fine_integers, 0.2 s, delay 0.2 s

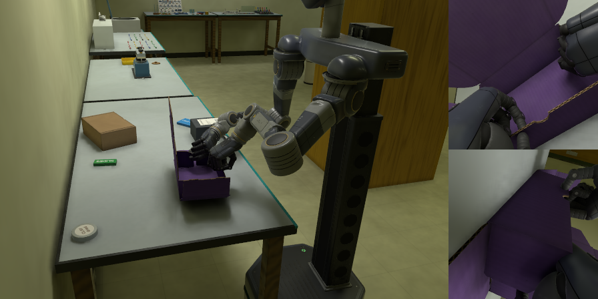R 503 -100 50, 91 -1 -42, 1 100 1, 0, tips 18 37 106, 19 50 108, 7 45 63, -10 43 56, -22 42 51. L 409 49 56, 0 -1 -100, -100 0 0, 0, tips 17 -36 105, 20 -50 108, 6 -45 63, -10 -43 56, -22 -42 51. Base. Camera 677 1198 677, -21 -89 -41, -97 23 2
50270,-10019,4996,153,20006,9,0,1779,3657,10595,1920,5035,10832,650,4482,6290,-1043,4280,5595,-2189,4154,5117,40926,4915,5600,22147,-22193,91,0,1685,-3632,10456,2028,-5040,10753,648,-4527,6255,-992,-4305,5586,-2187,-4221,5094,0,0,0

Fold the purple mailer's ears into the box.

50117,-9886,4551,59,19910,21,0,2034,5072,9792,2309,3575,9604,649,4490,6292,-1065,4314,5569,-2117,4064,5196,40644,4703,7679,22127,-22206,54,1141,1669,-2417,10572,1790,-6649,10745,648,-4426,6655,-992,-4105,5986,-2088,-4021,5293,-5,-6,2
